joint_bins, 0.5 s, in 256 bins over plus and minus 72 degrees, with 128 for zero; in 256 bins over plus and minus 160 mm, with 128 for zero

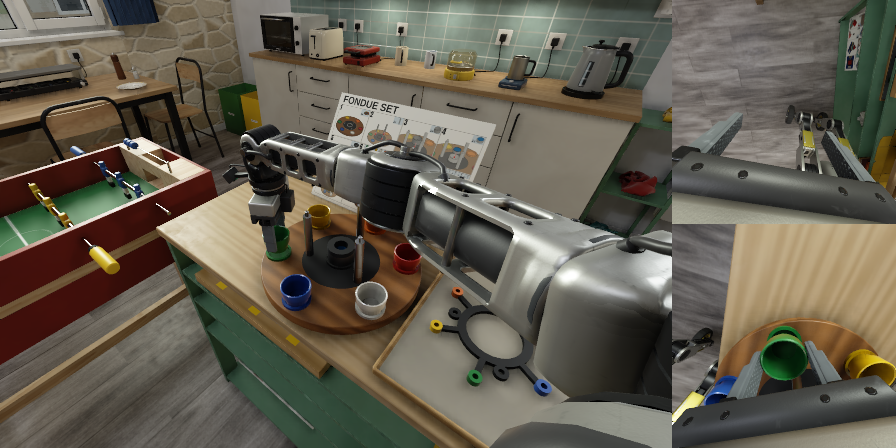R joints 77 17 -75 32 -106 85 -34, 618 -238 74, 1 0 -100, 74 -67 0, 57. L joints 117 78 -94 121 -73 106 -135, 330 330 286, 0 0 -100, 0 -100 0, 110. Torso joints 440. Base. Head -34 37. Camera 112 -49 507, 66 -45 -61, -56 -83 0

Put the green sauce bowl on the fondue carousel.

127 127 128 125 128 126 126 108 128 128 128 128 128 128 128 255 128 128 128 128 128 128
